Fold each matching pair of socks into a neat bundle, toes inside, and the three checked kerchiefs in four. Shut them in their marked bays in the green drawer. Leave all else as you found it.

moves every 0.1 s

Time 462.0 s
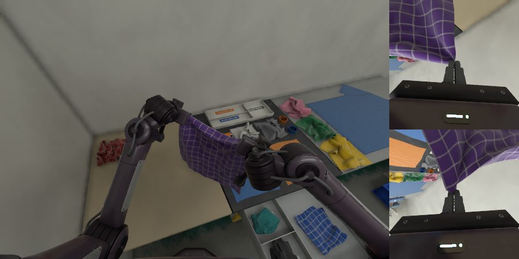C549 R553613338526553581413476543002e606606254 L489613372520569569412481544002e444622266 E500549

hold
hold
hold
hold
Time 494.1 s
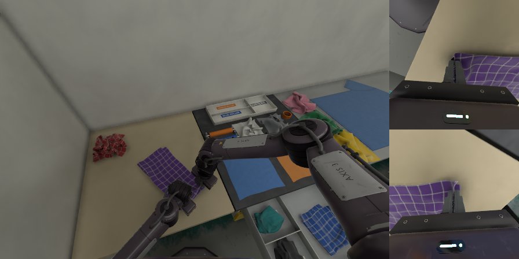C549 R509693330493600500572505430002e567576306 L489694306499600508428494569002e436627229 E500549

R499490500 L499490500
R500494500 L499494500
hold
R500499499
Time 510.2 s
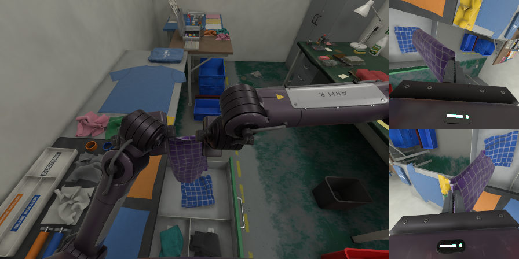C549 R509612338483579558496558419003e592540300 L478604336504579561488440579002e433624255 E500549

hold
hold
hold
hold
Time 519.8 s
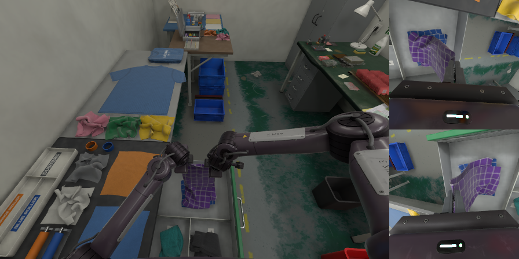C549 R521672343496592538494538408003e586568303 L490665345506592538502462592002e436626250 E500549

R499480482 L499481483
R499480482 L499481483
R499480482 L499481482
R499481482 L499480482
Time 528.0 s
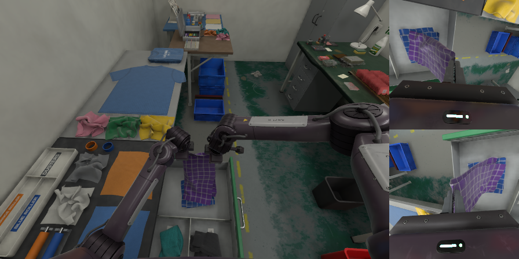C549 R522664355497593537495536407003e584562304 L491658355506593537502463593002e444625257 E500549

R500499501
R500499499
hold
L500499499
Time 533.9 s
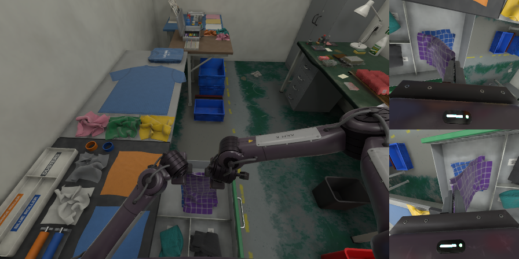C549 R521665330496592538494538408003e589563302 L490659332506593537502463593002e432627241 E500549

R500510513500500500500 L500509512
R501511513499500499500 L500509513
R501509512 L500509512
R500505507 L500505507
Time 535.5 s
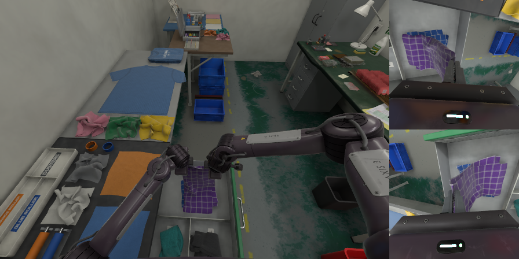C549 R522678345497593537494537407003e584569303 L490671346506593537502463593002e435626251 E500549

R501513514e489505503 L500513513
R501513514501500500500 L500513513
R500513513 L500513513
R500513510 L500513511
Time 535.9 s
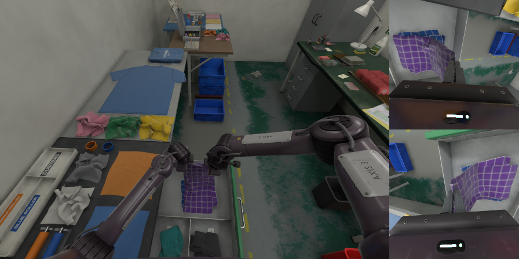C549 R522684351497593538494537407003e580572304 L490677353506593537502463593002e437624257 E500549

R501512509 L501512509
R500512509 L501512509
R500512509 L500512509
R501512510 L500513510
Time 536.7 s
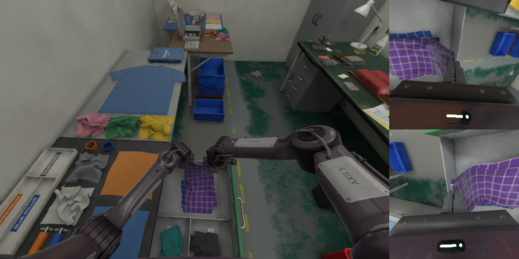C549 R522695360497593538494537407003e572579303 L491688361506593537502463593002e441622264 E500549

hold
R500498499
hold
hold
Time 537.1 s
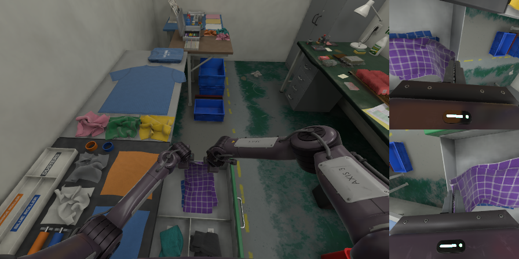C549 R522695360497593538494538408003e572579303 L491688361506593537502462593002e441622265 E500549

hold
R500502492499500500500 L499502490499500500500
R500505484498500500500 L499505482498500500500
R499506481498500500500 L499506478498500500500
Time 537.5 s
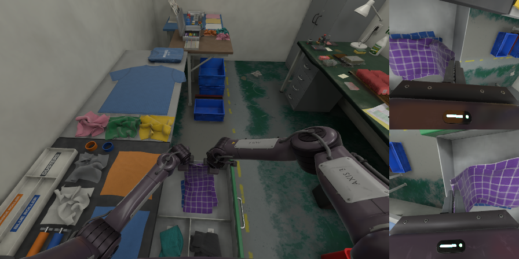C549 R522696357497593536494536407003e573580302 L491690357506593536502464593002e440623262 E500549

R499506482498500501500 L499506479498500500500
R500507484497500501500e498502500 L499508480498500500500
R500508485497500500500 L499509482497500500500
R498507486 L499509482497500500500
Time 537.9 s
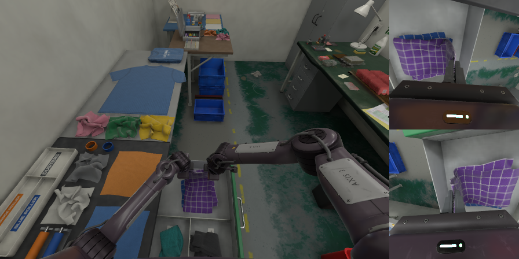C549 R522699350496594533494533406003e573581303 L490693349506594533502467594002e438624257 E500549

R499508485498500500500 L499508482498500500500
R500507485497500500500 L499509481498500500500
R500507484 L499509482498500500500
R499508485498500500500 L499509482498500500500
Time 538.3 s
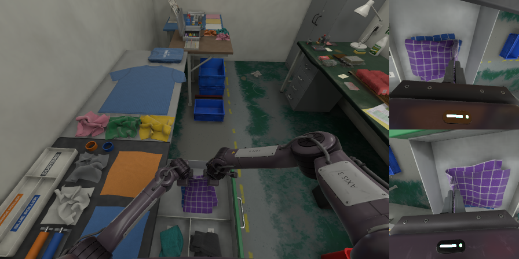C549 R522703344496595530494530405003e574583301 L490697342506595530502470595002e436625253 E500549

R499508486498500500500 L499509483498500501500
R499508488498500500500 L500510484497501501500
R500509489497500500500 L500511486497501500500
R500509490 L500512487498500500500
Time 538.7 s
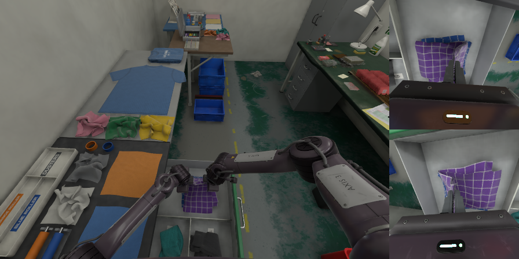C549 R521707339496596526494526404003e573586300 L490702335506596526503474596002e436626250 E500549

R500509489498499500500 L499512487498500500500
R500510489498499500500 L499511487498500500500
R500509490498500500500 L499511487498500500500e505501495
R499509490498500500500 L499511487498500500500
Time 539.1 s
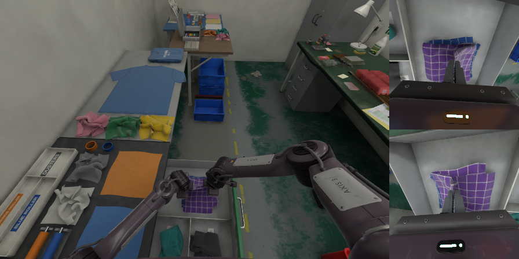C549 R521712335496597523495523403003e572589299 L490707330506597523503477597002e436626247 E500549

R499509489497500501500 L500511487497500500500
R500509490 L499511488
R500509490498500500500 L500511488498500500500
R499509490497500500500 L499512488498500500500
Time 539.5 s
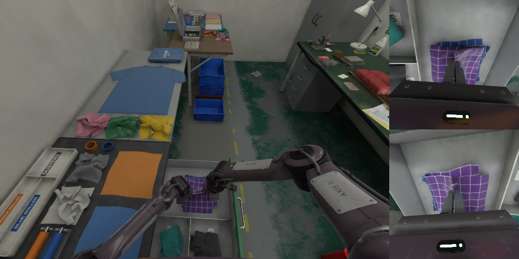C549 R521716330496598520495519402003e571591298 L489713325506598519503480598002e436627246 E500549

R499509491498500500500 L500513489498500500500
R500510492498500500500 L499513489497500500500
R500510491498500500500e492505498 L500512490
R500509492498500500500 L500513490498500500500
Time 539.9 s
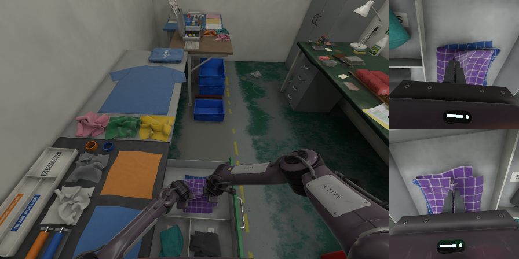C549 R521721327495599516495516401003e569594296 L489719320506599516503484599002e437627245 E500549

R500509492498500500500 L500512490498500500500
L499507494
R500501498 L500502497
hold
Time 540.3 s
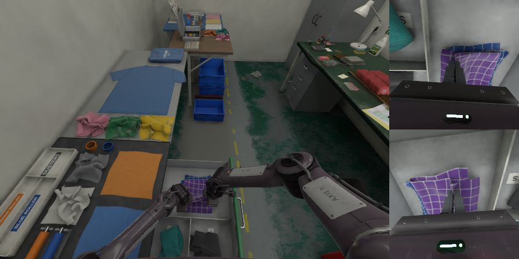C549 R521724325495599514495514401003e568596296 L489722318506599514503486599002e438627245 E500549

hold
R499502498499500500500 L499503498499500500500
R499505497 L499508496498500500500
R500507496499500500500 L500510496
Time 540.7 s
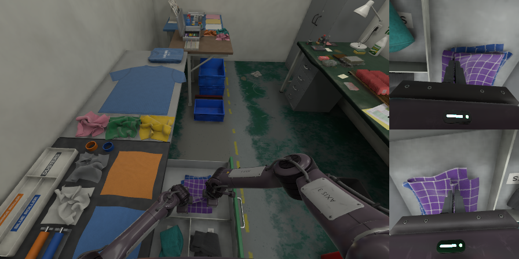C549 R521725325495599513495513401003e567597295 L489725317506599512503487599002e439627246 E500549

R501507496498500500500 L500509496499501500500
R500507496 L500509496498501500500
R500506497499500500500 L500508496
R500503497 L499505497
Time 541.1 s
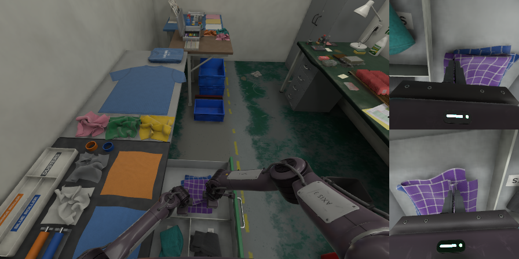C549 R521728323495599511495511401003e564599294 L489729316506599510504489599002e441627247 E500549

R500500498
hold
L500499499
hold
R500499499500500500540 L500499499500500500524
R500499499500500500540
R500499499500500500540
R500499499500500500540
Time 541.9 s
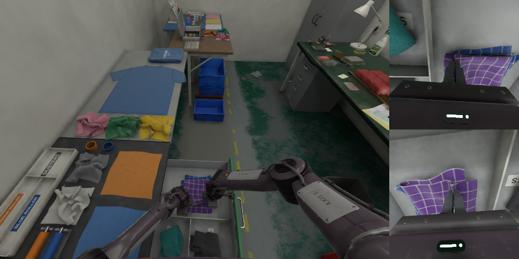C549 R521728323495599511495511401003e564599294 L489729316506599511504489599004e441627247 E500549

R500499499500500500540
R500499499500500500529
hold
hold
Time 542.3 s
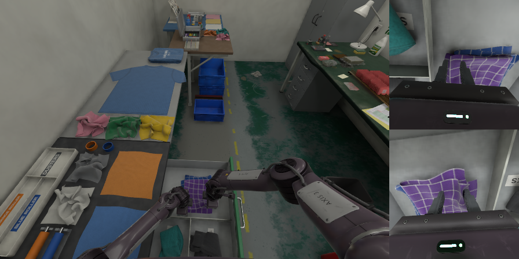C549 R521728323495599511495510401043e564599294 L489729316506599510504489599026e441627247 E500549

hold
hold
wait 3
R500498494 L500497498
R500497488 L500495496
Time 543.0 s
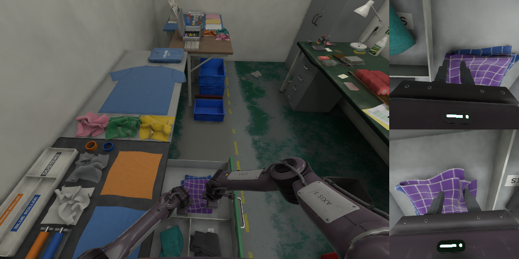C549 R521728322495599511495510401044e565599294 L489728316506599510504489599026e441627247 E500549

R500496485 L500494495
R500494486 L500493497
R501488491 L498488500
R502482497 L497482504
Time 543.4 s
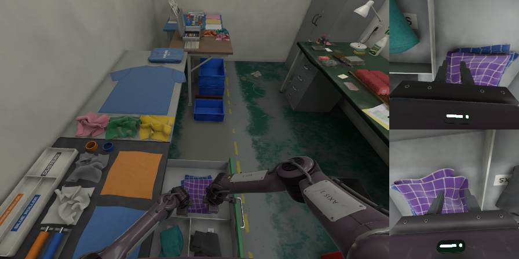C549 R521725317495599511495510401044e569597294 L489725315506599511504489599026e439627245 E500549

R502479500e510485509 L497479505
R502479498 L498479506
R502478498 L498479505
R503478500 L497479506
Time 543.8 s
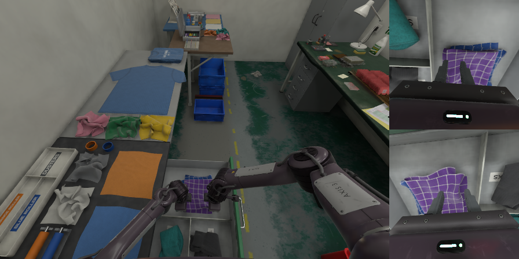C549 R522716317495599511495511401044e575591297 L488716317506599511504489599026e437627243 E500549

R502479504501500500500 L499480507501500500500
R501479508502500500500 L500479510
R500479511502500500500 L500479510502500500500
R500479510502500499500 L500479511503499500500
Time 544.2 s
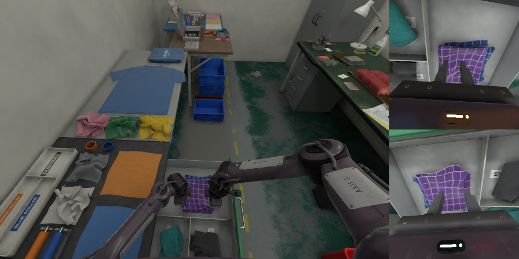C549 R522707320495599513495513401044e579585299 L488707322506599512504487599026e437627242 E500549

R500479510502500500500 L500479510
R500479511502500500500e503486505 L500478511502500500500
R501479511502500500500e502486505 L501479511503500500500
R500479510503500500500e503487504 L500479511503500500500
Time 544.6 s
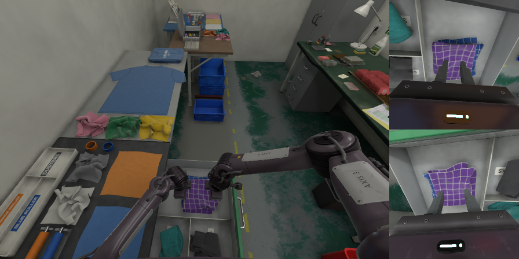C549 R523698325495599516495516401044e582580301 L488698327506599516503484599026e437627243 E500549

R500479510503500500500 L500479510502500500500
R500479510502500499500 L501479510502500500500
R501478511502500499500 L501478510502500500500
R500480510502500500500 L500480510502500500500
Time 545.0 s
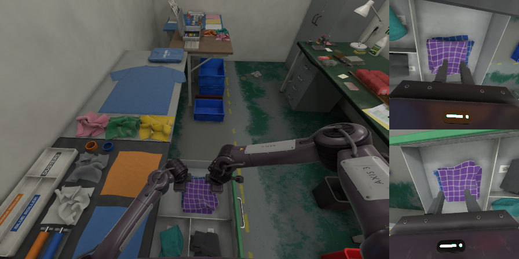C549 R523688330496598520495520402044e584574302 L488689331506598519503481598026e438627244 E500549

R500488506 L500488506
L500496501501500500500
R500499499
hold
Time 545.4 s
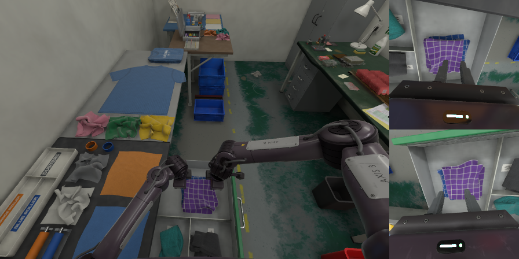C549 R523686332496598521495520402044e584573302 L488685333506598521503479598026e439627245 E500549

R500498499501501500494 L499499499500499500506
R502495503501503501500 L498495500500493499500
R505492507501506501500 L498492501500487498500
R506490508501508501494 L498491502500485497500
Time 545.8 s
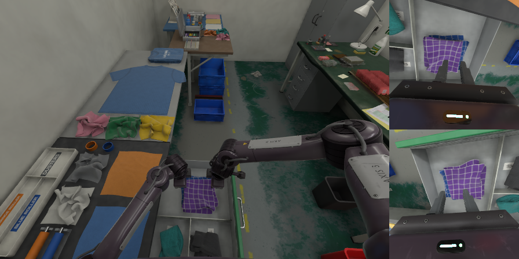C549 R524684333496597522490522403038e586572301 L488684334505598521493479598026e439627244 E500549

R506490508501508502494 L497490502500485497500
R505490509501508502500 L497490502500484497500
R505490508501508502500 L497490502500484498500
R506491508500508501500 L497490502500485498500
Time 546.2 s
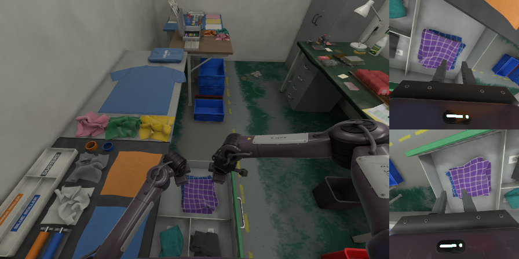C549 R526680337496597524477522405032e589571300 L486680335504597522469480593032e440627243 E500549

R506491508500508501500 L496490502501485497500
R505490509501508502500 L496491501501484497500
R505490508501508502500 L497491501500484498500
R505489508501508501500e502494501 L497490502500485498500
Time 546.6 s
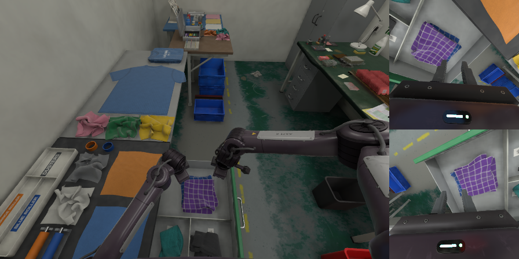C549 R529676342497597525465522409032e591570300 L485676336503597524447482583032e440627243 E500549

R506490508501508501500 L497490502500485497500
R505490508501508501500 L497490502500485497500
R505490509501508502500 L497490502500485497500
R506490508501508502500 L497490502500484497500
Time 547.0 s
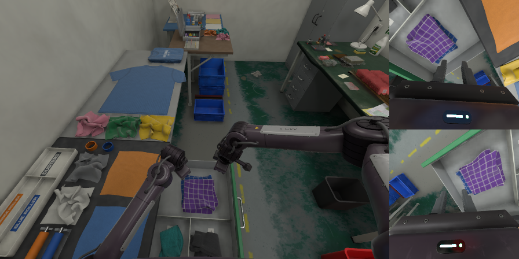C549 R532671346498596526454522414032e593567299 L484671337502597524429485568032e441627244 E500549

R506490508501508502500 L498490502501484498500
R505491507501508502500 L501491503501485498500
R504493507501508504500 L505493505501485497500
R504494506501508505500 L509493506501485496500
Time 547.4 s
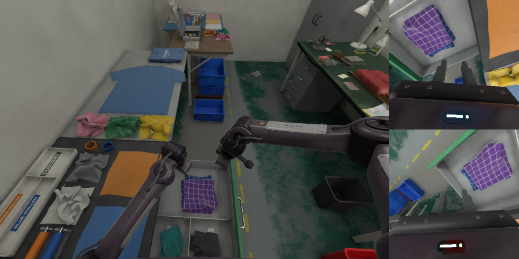C549 R534668349497596528443521421032e595567298 L485668339500597525414487549032e440627247 E500549

R505494506501507504500 L509493505501486496500
R505493506501507504500 L508494505501486496500
R505492506501508505500 L508493505501485496500
R504493505501508505500 L508493505501485496500
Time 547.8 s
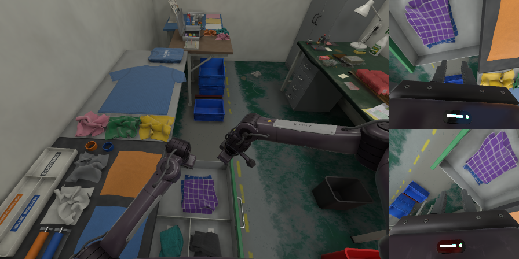C549 R536665352493595530432518428032e598566296 L489665342500596526404492528032e442626251 E500549

R504493506501508505500 L508493506501485497500
R504493506501508505500 L508494506501485497500
R505493506501508504500 L508493506501486496500
R504493506501507504500e503498498 L508493505501486496500
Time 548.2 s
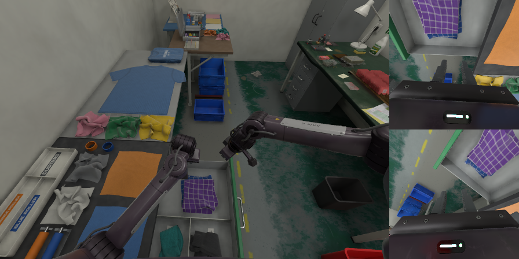C549 R539662355490594532423514438032e601566293 L492662345499596527400497506032e443625256 E500549

R504493506501507505500e503497498 L508492505501485496500
R504493506501508505500 L507493506501485496500
R504493506501508505500 L507494505501485497500
R504493506501508504500 L508493505501485497500
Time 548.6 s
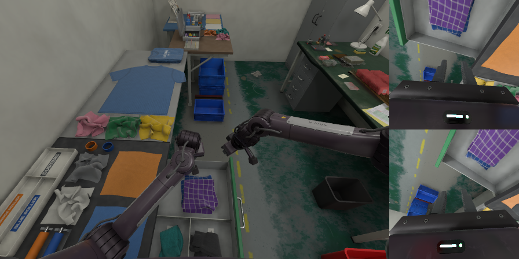C549 R541660359487593535415508447032e604566292 L496660348498596528402503483032e445623261 E500549

R505493506501508504500 L508493505501485496500
R504492506501508505500 L508492506501486496500
R504493506501507505500 L506493505501487497500
L504495502501492498500
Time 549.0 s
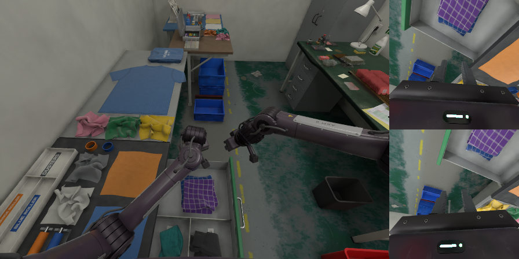C549 R543657362485591538409503458032e606566289 L500657351496596529408508462032e448621266 E500549

hold
R498499499500500500500
hold
hold
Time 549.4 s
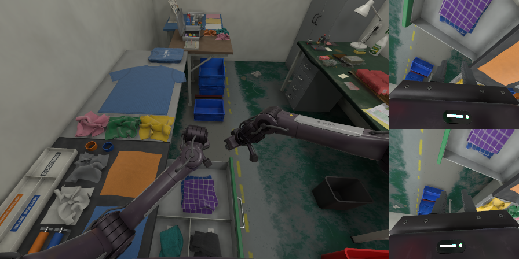C549 R543657362485591538409502458032e606566289 L500657351496596529409509460032e448621267 E500549

hold
L499500499
hold
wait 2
B500500502
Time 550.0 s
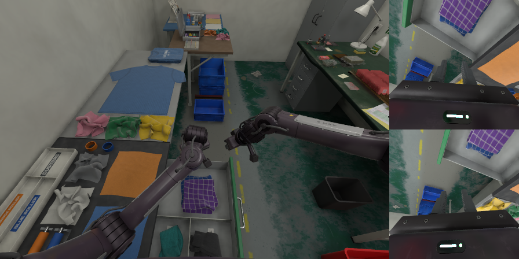C549 R543657362485591538409502458032e606566289 L500657351496596529409509460032e448621267 E500549

B499501508
L498499499 B498503517
B496505526
R497498498 B495506535
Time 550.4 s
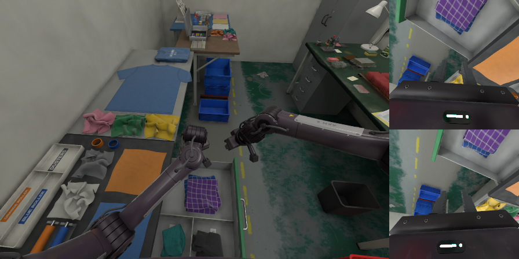C549 R543657362484591538409502458032e605566289 L499657351496596529409509460032e447621266 E500549

B494507543
L499499498 B493508550
B492510557
B491511563
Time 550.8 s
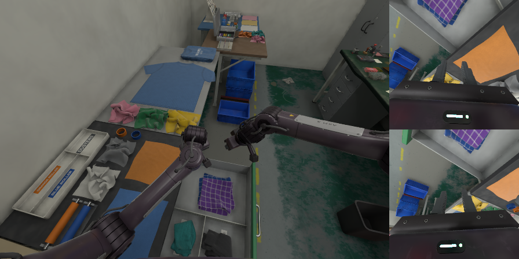C549 R543657362485591538409502458032e606566289 L500657351496596529409509460032e448621266 E500549

B490511568
B489511573
B489512577
B489513579
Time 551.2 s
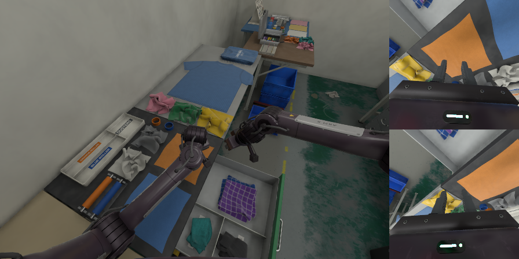C549 R543657362485591538409502458032e606566289 L500657351496596529409509460032e448621266 E500549

B488513580
B488513580
B488513580
B489513579
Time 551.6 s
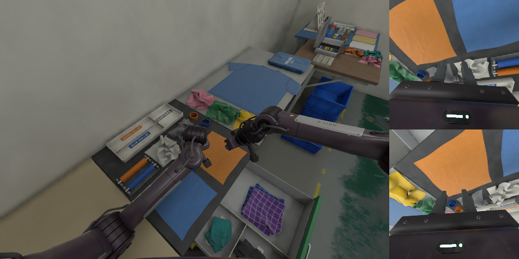C549 R543657362485591538409502458032e607566289 L500657351497596529409509460032e448621266 E500549

B489512577
B489511573
B490511568
B491510562
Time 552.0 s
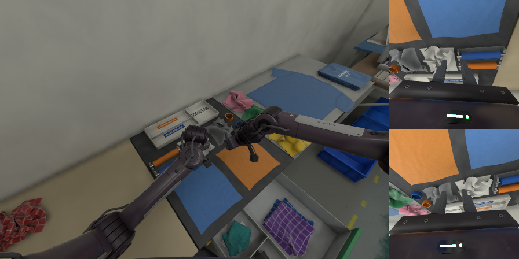C549 R543657362485591538409502458032e607566289 L500657351497596529409509460032e448621266 E500549

B492509557
B493508550
B494507542
B495506534
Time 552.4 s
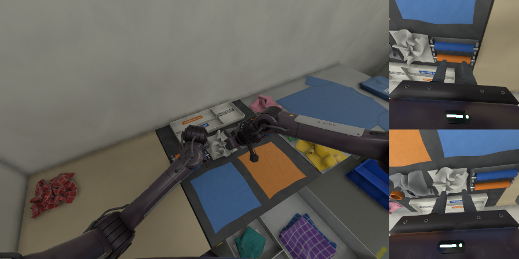C549 R543657362485591538409502458032e607566289 L500657351497596529409509460032e449621266 E500549

B497505526
B498503517
B499501509
B500501506
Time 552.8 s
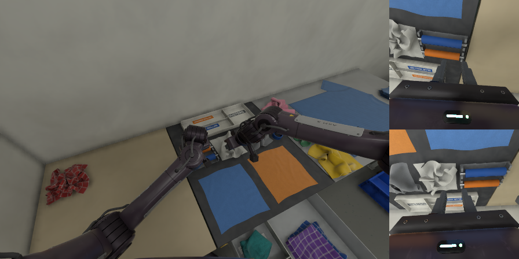C549 R543657362485591538409502458032e607566289 L500657351497596529409509460032e449621266 E500549

B502503511
B504505522
B506508534
B507511544
